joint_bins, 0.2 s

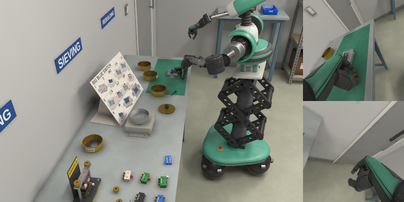R joints 128 77 -121 126 51 -71 72, 501 -319 129, 10 -10 -99, 95 -29 13, 7, tips 15 32 124, 16 63 125, 6 44 74, -10 40 66, -21 39 59. L joints 108 81 -121 132 64 -35 20, 411 186 16, 4 -4 -100, -75 65 -5, 9, tips 15 -30 125, 15 -63 126, 6 -44 74, -10 -40 66, -21 -39 59. Torso joints 238. Base. Camera -149 1889 953, 36 -76 -54, -91 -41 -2

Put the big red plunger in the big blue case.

128 128 128 128 128 128 128 19 128 128 128 128 128 128 128 128 128 128 128 128 128 128 128 128 128 128 128 129 128 128 4 128 126 128 128 130 128 128 128 128 128 128 128 128 128 128 128 128 128 128
